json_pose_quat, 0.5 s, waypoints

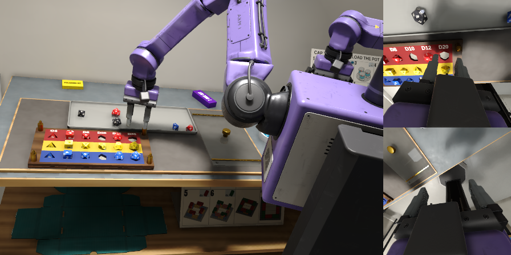R 358 19 1114, 0 0 -100, 0 -100 0, 94. L 303 520 931, 0 1 -100, 12 -99 -1, 39. Base. Camera -661 319 1519, 86 3 -50, 15 -97 19
{"right": {"position": [0.358, 0.019, 1.114], "rotation": [0.000, 1.000, 0.000, -0.001], "gripper": 0.094}, "left": {"position": [0.303, 0.520, 0.931], "rotation": [0.006, -0.998, -0.059, 0.001], "gripper": 0.039}, "base": [0.000, 0.000, 0.000]}

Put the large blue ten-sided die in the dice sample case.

{"right": {"position": [0.358, 0.018, 1.114]}, "left": {"position": [0.407, 0.433, 0.925], "rotation": [0.000, -0.865, -0.502, -0.002]}}
